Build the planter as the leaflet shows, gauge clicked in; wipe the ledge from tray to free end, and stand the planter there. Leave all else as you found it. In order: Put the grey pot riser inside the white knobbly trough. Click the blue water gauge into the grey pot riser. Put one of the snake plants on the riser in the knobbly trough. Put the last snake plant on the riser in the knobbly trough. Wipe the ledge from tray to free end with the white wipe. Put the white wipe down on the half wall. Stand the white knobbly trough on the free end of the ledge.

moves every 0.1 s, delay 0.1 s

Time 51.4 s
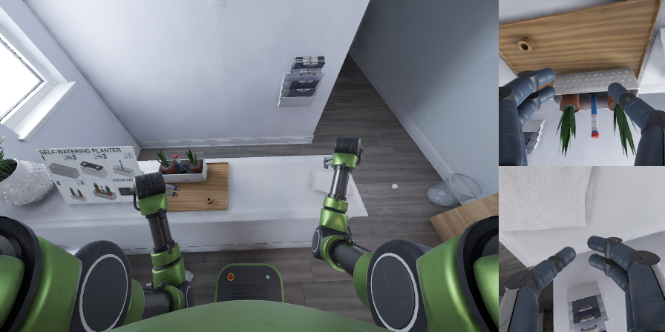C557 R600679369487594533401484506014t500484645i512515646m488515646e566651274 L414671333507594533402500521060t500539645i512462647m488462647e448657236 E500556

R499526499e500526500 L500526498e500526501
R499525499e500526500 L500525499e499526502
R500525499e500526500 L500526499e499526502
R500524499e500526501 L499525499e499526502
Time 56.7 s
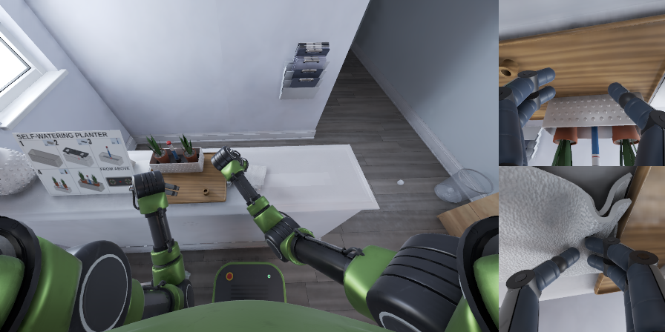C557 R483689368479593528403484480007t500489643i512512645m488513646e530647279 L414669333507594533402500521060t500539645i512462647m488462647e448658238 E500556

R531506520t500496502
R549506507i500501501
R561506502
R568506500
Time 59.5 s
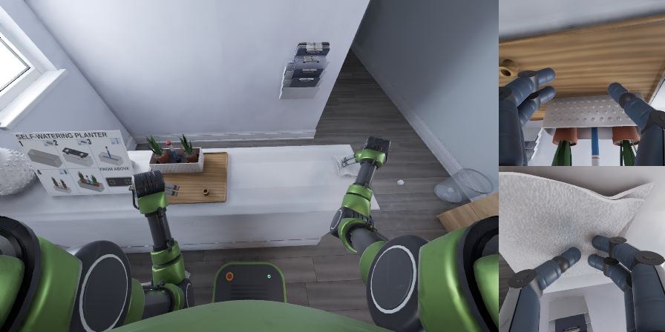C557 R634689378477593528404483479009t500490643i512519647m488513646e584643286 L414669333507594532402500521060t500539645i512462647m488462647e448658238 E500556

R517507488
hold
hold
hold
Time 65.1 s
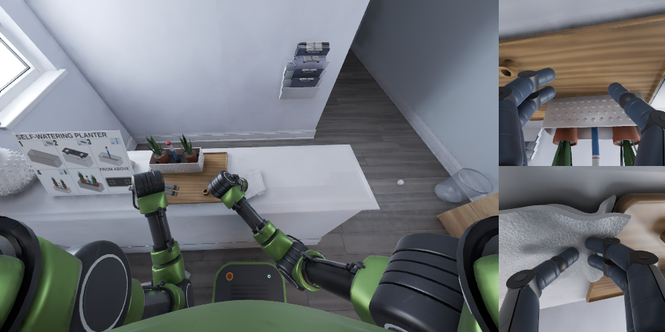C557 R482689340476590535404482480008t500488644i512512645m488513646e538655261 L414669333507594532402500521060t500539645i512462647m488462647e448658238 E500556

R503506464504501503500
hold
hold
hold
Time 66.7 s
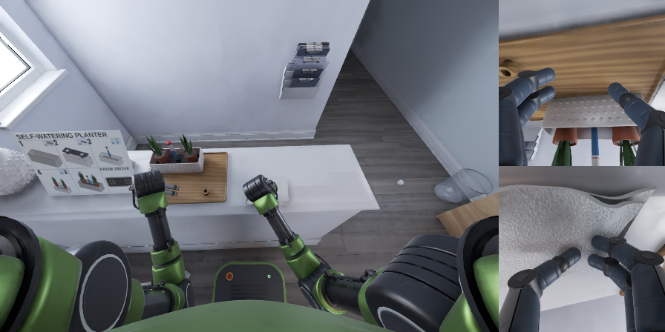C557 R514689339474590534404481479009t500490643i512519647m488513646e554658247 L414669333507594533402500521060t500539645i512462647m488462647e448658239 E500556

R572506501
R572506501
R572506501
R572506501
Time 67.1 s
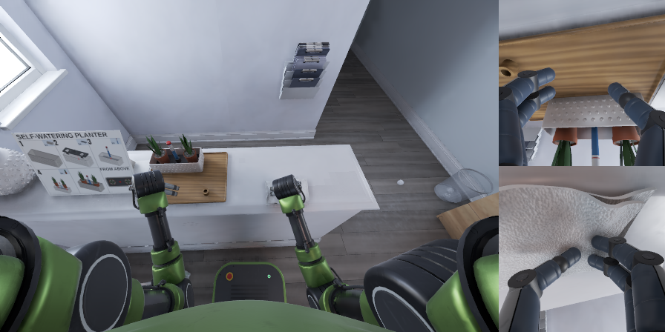C557 R541689340474590534404481479009t500490643i512519647m488513646e559658237 L414669333507594533402500521060t500539645i512462647m488462647e448658239 E500556

R571506501
R571506501
R571506501
R572507501
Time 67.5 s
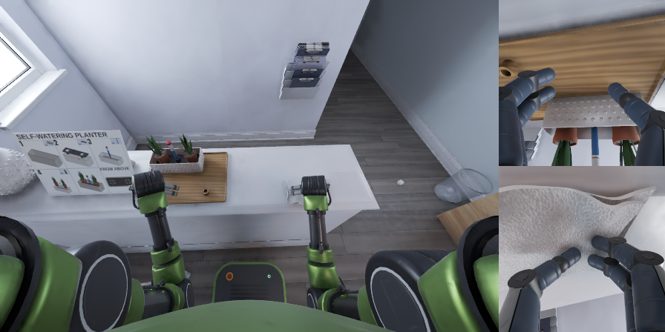C557 R562689341474590534404481479009t500490643i512519647m488513646e557658235 L414669333507594533402500521060t500539645i512462647m488462647e448658239 E500556

R572507501
R572507501
R572507501
R572507501
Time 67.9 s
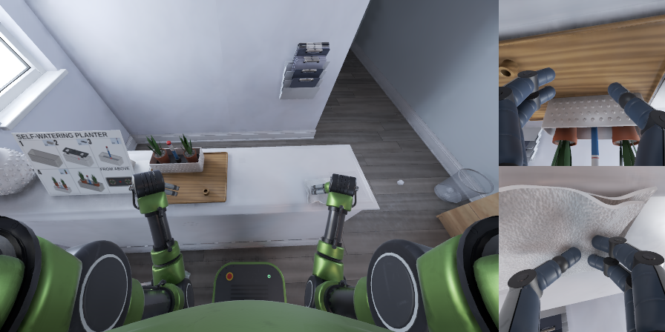C557 R590689342474590534404481479009t500490643i512520647m488513646e557658242 L414669333507594533402500521060t500539645i512462647m488462647e448658239 E500556

R572507501
R571507501
R571507501
R571507501
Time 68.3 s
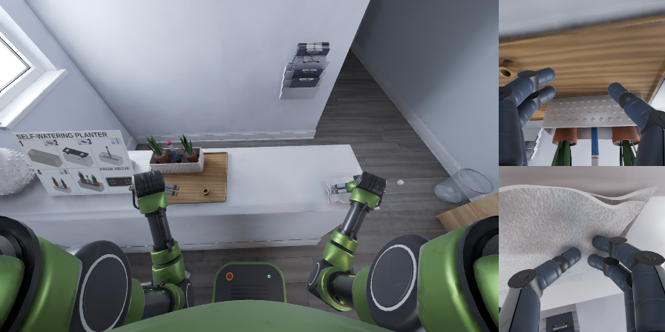C557 R614689343475590534404481479009t500490643i512520647m488513646e563658252 L414670333507594533402500521060t500539645i512462647m488462647e448658239 E500556

R570507499500501499500
R564507488502501500500
R554507481503501501500
R535507495500500499500
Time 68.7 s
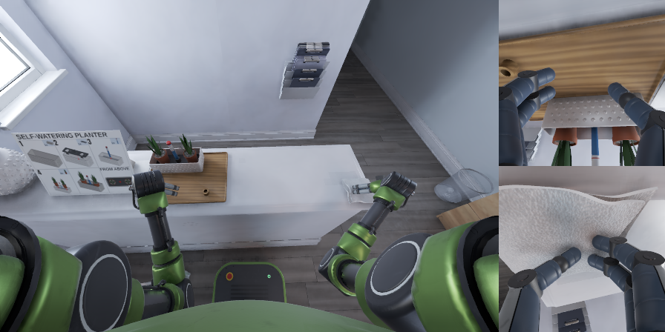C557 R635689340474589536404480480009t500491643i512520647m488513646e573656258 L414670333507594532402500521060t500539645i512462647m488462647e448658238 E500556

R516507521496499497500
R504506547493499495500
R498506562493499495500
R496507564495499496500
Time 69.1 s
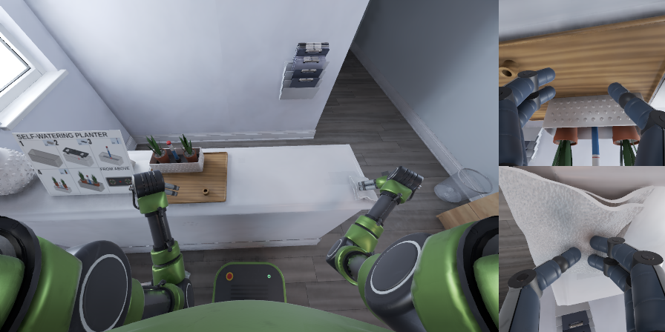C557 R640689350476592532404482480008t500490643i512517646m488513646e578653265 L414669333507594533402500521060t500539645i512462647m488462647e448658239 E500556

R493507553
R481507523
R466507494
R449507482
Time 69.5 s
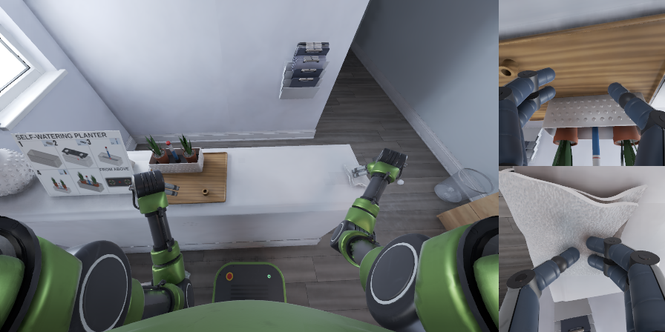C557 R636689364479593529403484480008t500488644i512512645m488513646e582648276 L414669333507594532402500521060t500539645i512462647m488462647e448658238 E500556

R436507484
R430507491
R430507493
R436507490
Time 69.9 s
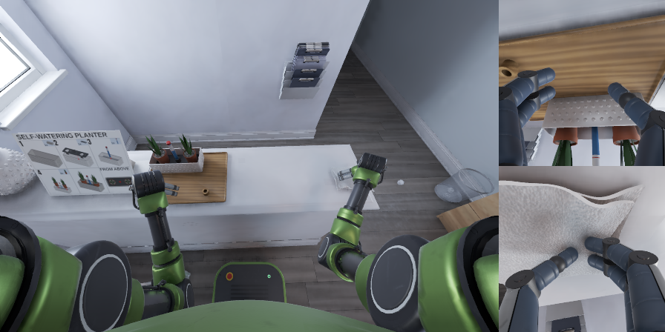C557 R616689360480593530403485480009t500487644i512512645m488513646e571654268 L414669333507594532402500521060t500539645i512462647m488462647e448658239 E500556

R446507485
R465507487
R482507491
hold
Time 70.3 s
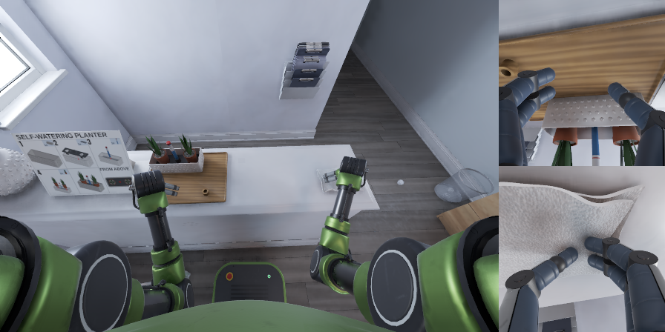C557 R600689356480593530403485480009t500487644i512511645m488513646e563657259 L414669333507594532402500521060t500539645i512462647m488462647e448658239 E500556

hold
hold
R481507506
R464507514
R448507522
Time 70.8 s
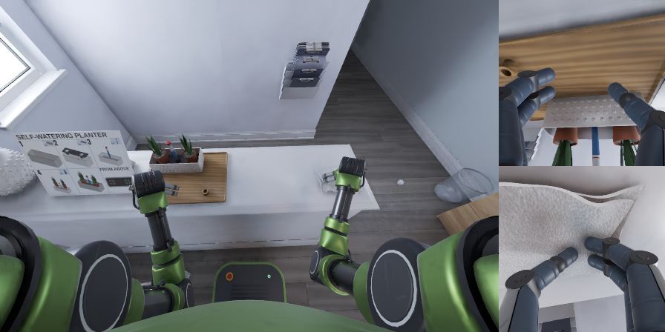C557 R598689357479593530403485480008t500487644i512511645m488513646e563657259 L414669333507594532402500521060t500539645i512462647m488462647e448658238 E500556

R441507527
R437507529
R436507530
R435507530
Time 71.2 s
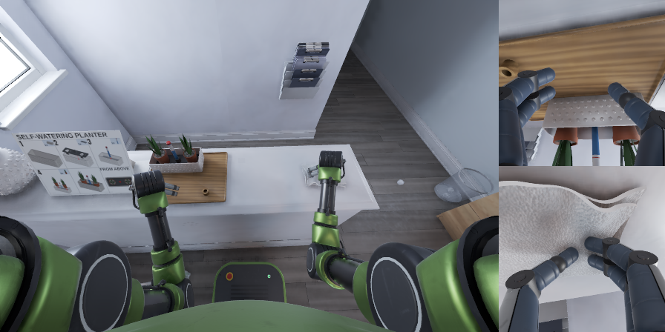C557 R577689367479593529403485480008t500487644i512511645m488513646e559655266 L414669333507594533402500521060t500539645i512462647m488462647e448658239 E500556

R435507529
R435507529
R435507528
R434506526500500502500
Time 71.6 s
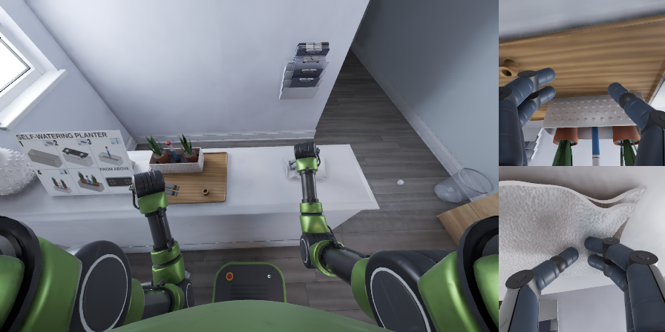C557 R559689376479593529403485480008t500488644i512511645m488513646e556653273 L414669333507594533402500521060t500539645i512462647m488462647e448658239 E500556

R433506522501500502500
R432506519
R431506515502500502500
R430506511
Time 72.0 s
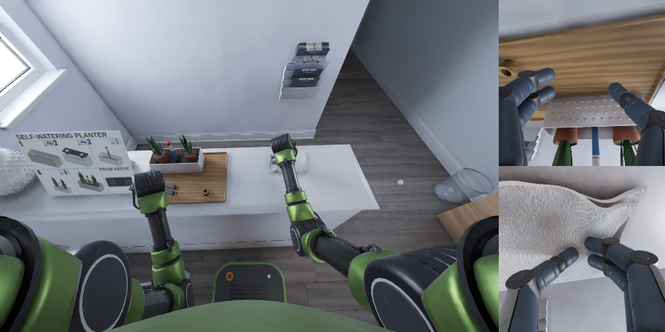C557 R533689386479593531403484480008t500488644i512511645m488513646e546648283 L414669333507594532402500521060t500539645i512462647m488462647e448658238 E500556

R430506507501500502500
R429506503
R429506500
R430506498
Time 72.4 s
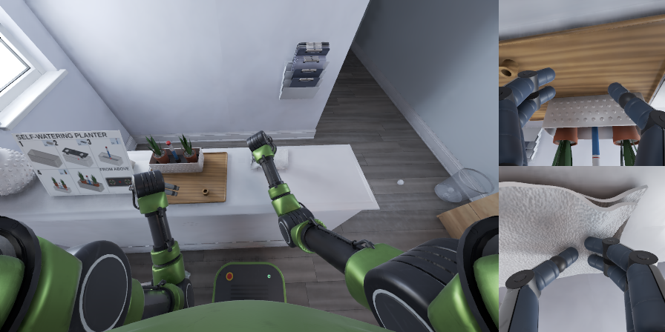C557 R513689389478592532403484480008t500487644i512511645m488513646e539645288 L414669333507594532402500521060t500539645i512462647m488462647e448658238 E500556

R432506496
R443506495
R456506495
R473506496
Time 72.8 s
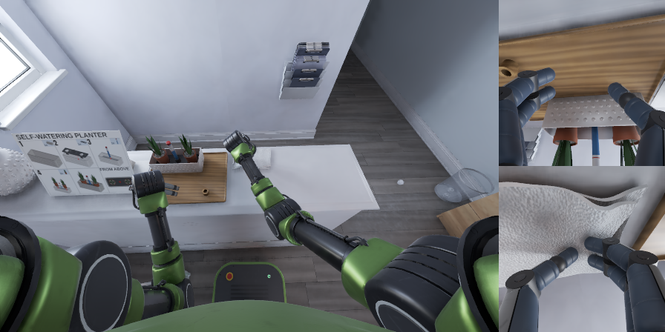C557 R490689389477592533403483480008t500487644i512511645m488513646e528639292 L414669333507594532402500521060t500539645i512462647m488462647e448658238 E500556

hold
hold
hold
hold
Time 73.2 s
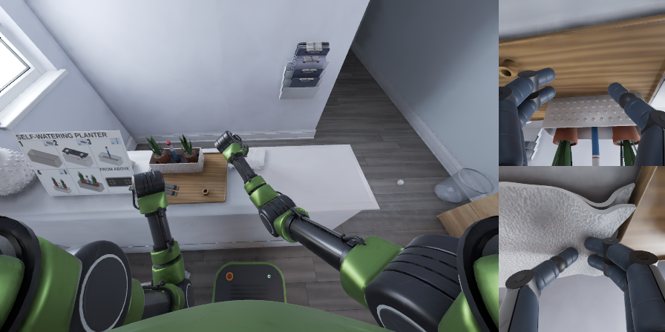C557 R483689388477592532403483480008t500487644i512511645m488513646e525637294 L414669333507594532402500521060t500539645i512462647m488462647e448658238 E500556

R515506498
R533506498
R552506499
R563506498
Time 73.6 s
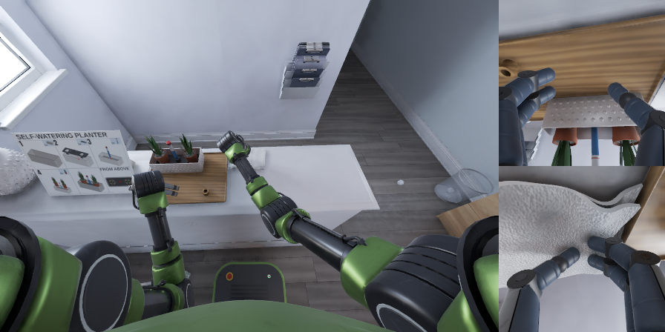C557 R487689388477592532404483480009t500489644i512516646m488513646e528638292 L414670333507594532402500521060t500539645i512462647m488462647e448658238 E500556

R568506495
R569506490
R567506484499500499500
R565506479
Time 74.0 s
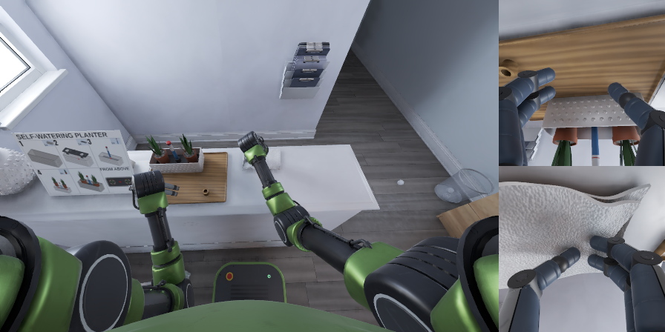C557 R511689387476592532404482480009t500490644i512517647m488513646e541647285 L414669333507594532402500521060t500539645i512462647m488462647e448658238 E500556

R564506475
R563506473498500498500
R563506472
R563506472
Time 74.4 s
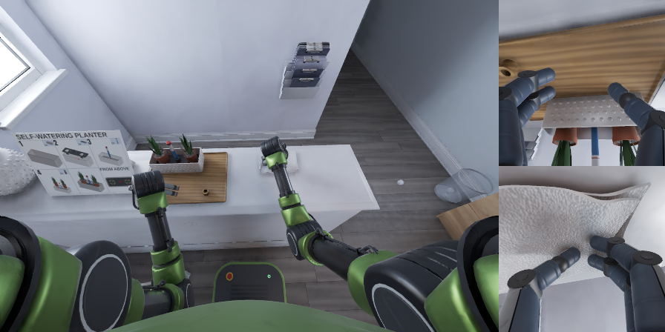C557 R530689380476592532404482480009t500490644i512517647m488513646e548651277 L414669333507594532402500521060t500539645i512462647m488462647e448658238 E500556

R563506472
R563507471498500498500
R563507471
R563506472
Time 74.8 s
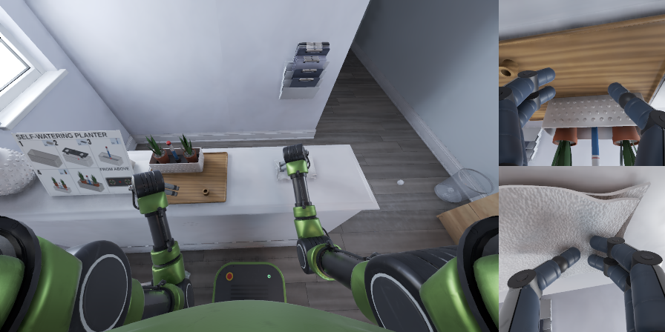C557 R551689371477592531404483480009t500490644i512517647m488513646e555655267 L414669333507594532402500521060t500539645i512462647m488462647e448658238 E500556

R563506474
R564507476
R565507480498500499500
R566507483
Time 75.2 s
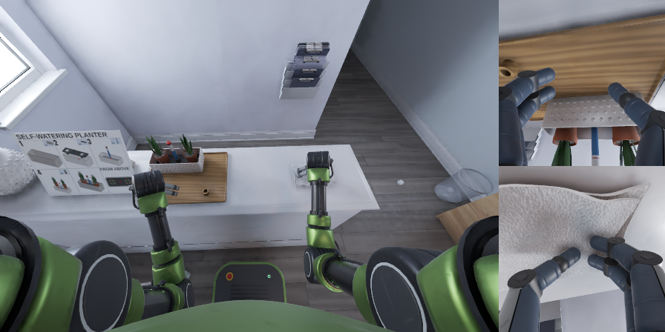C557 R576689362477593530404483480009t500490643i512518647m488513646e560657260 L414670333507594532402500521060t500539645i512462647m488462647e448658238 E500556

R567507489
R568507492499500498500
R567506495
R564507496
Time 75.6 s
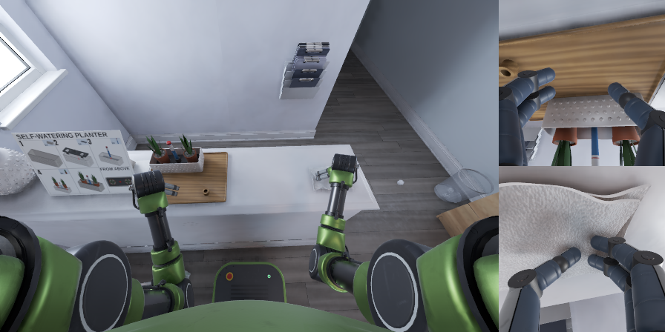C557 R595689359477593529404483480008t500490643i512518647m488513646e564656261 L414670333507594533402500521060t500539645i512462647m488462647e448658239 E500556

R555507497500500499500
R541507497
R514507496
R488507494
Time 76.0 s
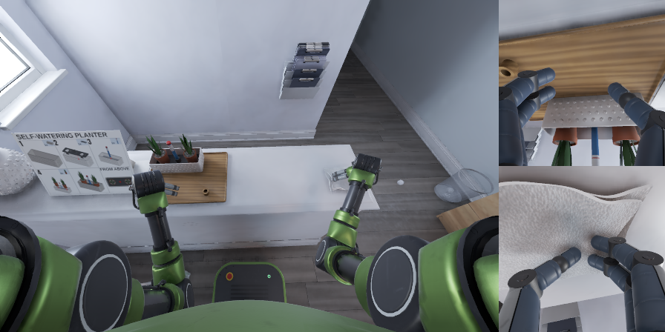C557 R615689359477593529404483480009t500490643i512519647m488513646e570654266 L414669333507594532402500521060t500539645i512462647m488462647e448658238 E500556

R468507492
R458507491
R460507492
R467507493
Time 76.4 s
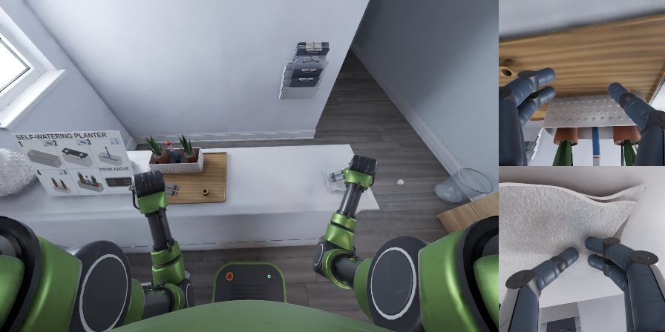C557 R605689357479593529403485480008t500487644i512512645m488513646e564656261 L414669333507594532402500521060t500539645i512462647m488462647e447658238 E500556

R479507495
hold
hold
hold
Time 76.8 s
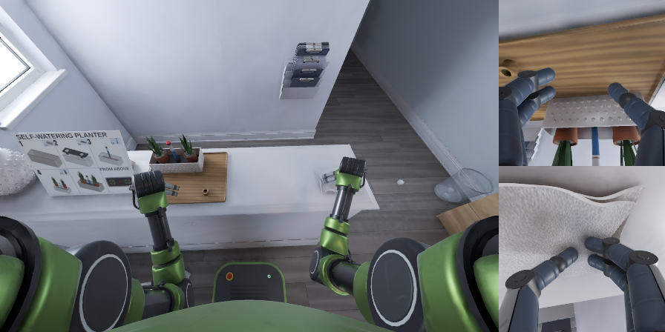C557 R599689356479593530403485480008t500487644i512512645m488513646e563657259 L414669333507594532402500521060t500539645i512462647m488462647e448658238 E500556

R497489499t500497502i500504502m500501501
R493472499499499501500t500485504i500516504m500513503
R479462503501495502500t500464504i500537505m500536504
R462463505504491503500t500453501i500550500m500547500
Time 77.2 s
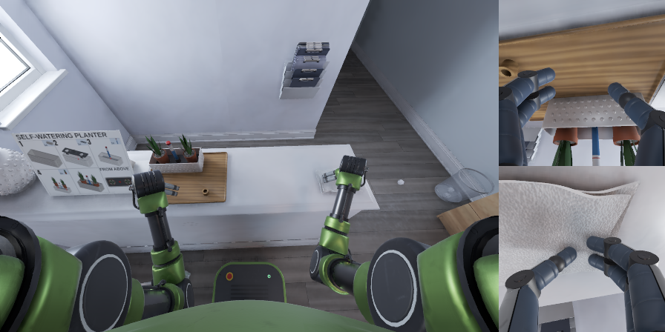C557 R598683356478593529403484479024t500479647i512520648m488519648e563656260 L414669333507594532402500521060t500539645i512462647m488462647e447658238 E500556

R447475506505487504500t500460498i500541498m500541498
R438485507506485505500t500475496i500525496m500526496
R434491508506484505500
R433493509506484506500
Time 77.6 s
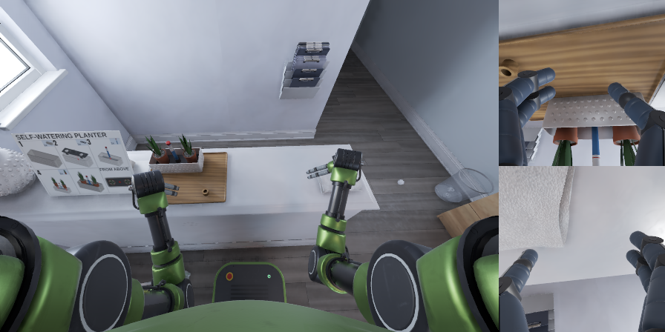C557 R579675358470590530409482464114t500434646i512566648m488565648e560657259 L414669333507594532402500521060t500539645i512462647m488462647e448658238 E500556

R433494510506484506500
R433494510507484506500t500499500
R433493509507483506500
R433493509507483506500
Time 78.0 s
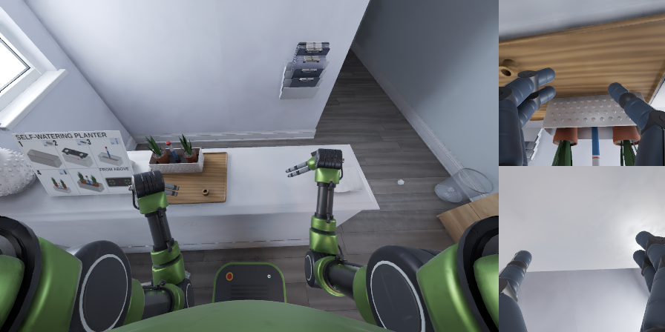C557 R558673362460587530417480448119t500431645i512568647m488568647e558657258 L414669333507594532402500521060t500539645i512462647m488462647e448658238 E500556

R432493509507484506500
R433494509507484506500
R433494510506484506500
R433494510506484505500
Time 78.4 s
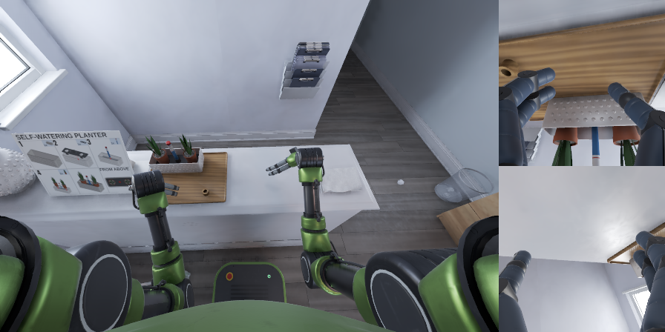C557 R534671365449581527431480431120t500431646i512568647m488568647e556657259 L414669333507594532402500521060t500539645i512462647m488462647e448658238 E500556

R433493510507484505500
R433493509507484506500
R433493510507484506500
R433493510506484506500
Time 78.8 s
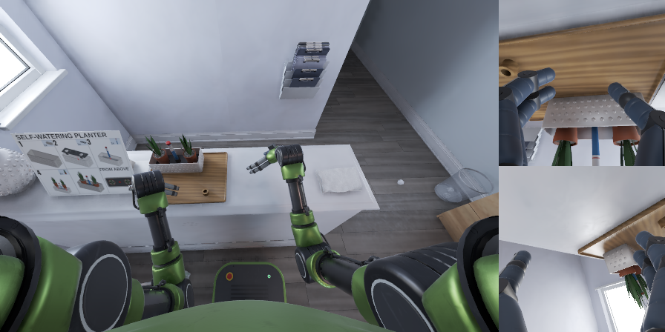C557 R507669369438576521449482416120t500431646i512568647m488568647e551655265 L414669333507594532402500521060t500539645i512462647m488462647e448658238 E500556

R433493510507484505500
R433493510507484505500
R434494510507484506500
R434493510506484506500
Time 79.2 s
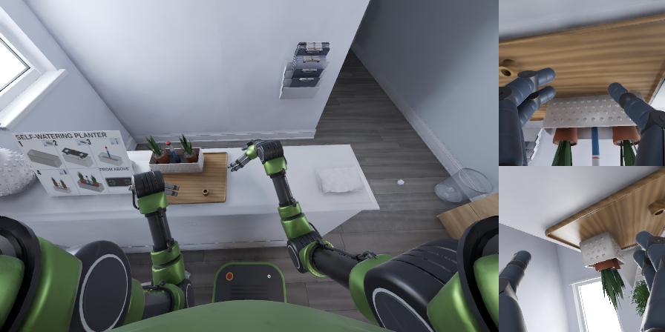C557 R486667373431571515465486407120t500431646i512568647m488568647e546653271 L414669333507594532402500521060t500539645i512462647m488462647e448658238 E500556

R434493510506484506500
R433493511507484505500
R434493511507484505500
R437493510507485505500
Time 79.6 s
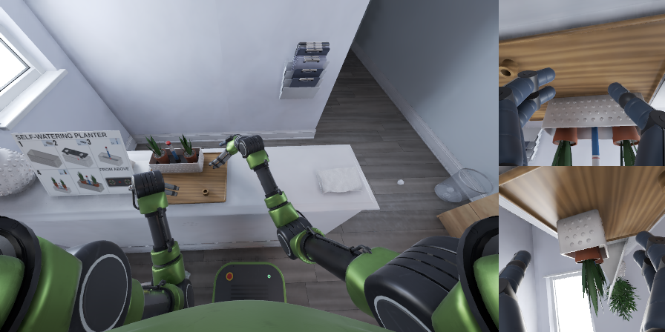C557 R462665376425566505485491401120t500431646i512568647m488568647e538648280 L414669333507594532402500521060t500539645i512462647m488462647e448658238 E500556

R447494508506488505500
R459495506504491504500
R477496504503495502500
hold
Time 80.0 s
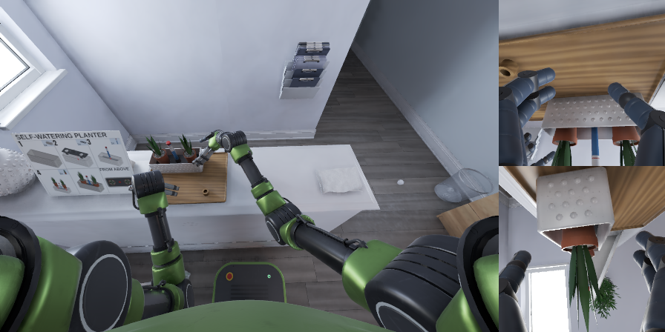C557 R441663379421561497503498400120t500431646i512568647m488568647e529640290 L414669332507594532402500521060t500539645i512462647m488462647e448658237 E500556

R499499500501499501500
hold
hold
hold
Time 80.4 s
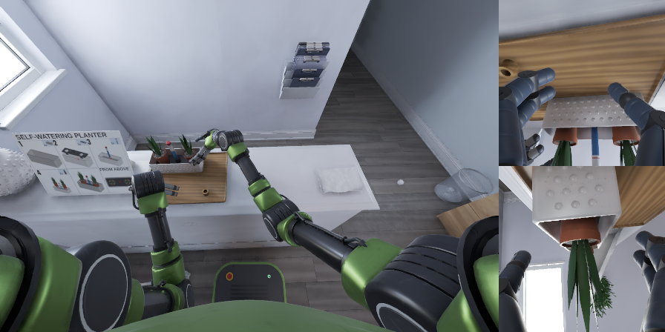C557 R439662380421561496504499400120t500431646i512568647m488568647e528640291 L414669333507594532402500521060t500539645i512462647m488462647e448658237 E500556

hold
hold
R502499500
R503499500
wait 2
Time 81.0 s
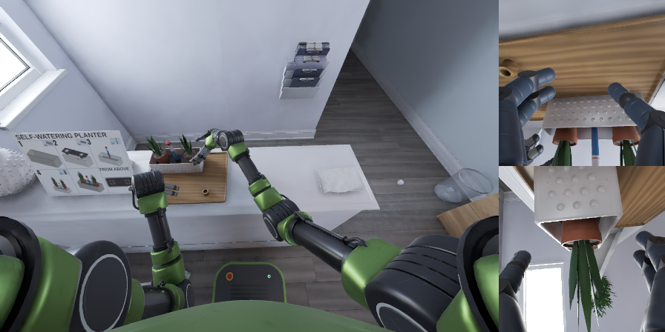C557 R440662380421561496504499400120t500431646i512568647m488568647e529640291 L414669333507594532402500521060t500539645i512462647m488462647e448658238 E500556

hold
R488508498500500499500
R475518498501501499500
R466525498
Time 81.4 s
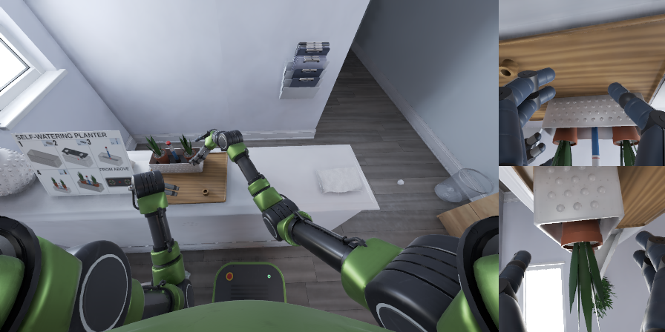C557 R437664380421561496504499400120t500431646i512568647m488568647e528639291 L414669333507594532402500521060t500539645i512462647m488462647e448658238 E500556

R465526498
R469524497
R474519497
R484512498
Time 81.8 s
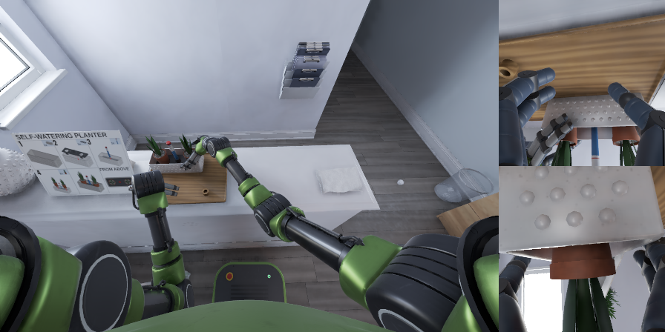C557 R426673380421561497504500400120t500431646i512568647m488568647e522635293 L414670333507594532402500521060t500539645i512462647m488462647e448658237 E500556

hold
hold
hold
hold
Rt500508500i500493500m500492500
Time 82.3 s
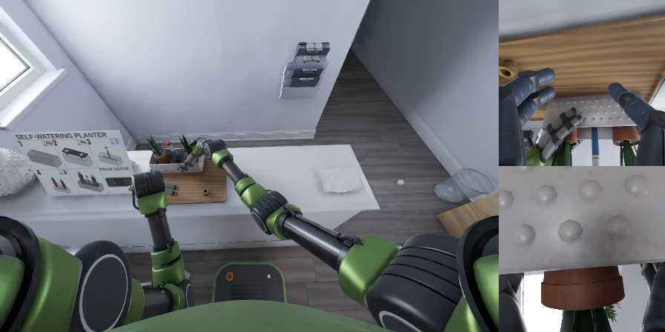C557 R422676379421561497504500400120t500431646i512568647m488568647e518633294 L414669333507594532402500521060t500539645i512462647m488462647e448658237 E500556

Rt500512500i500489500m500489500
Rt500511500i500489500m500489500
Rt500511500i500490500m500489500
Rt500511500i500489500m500489500
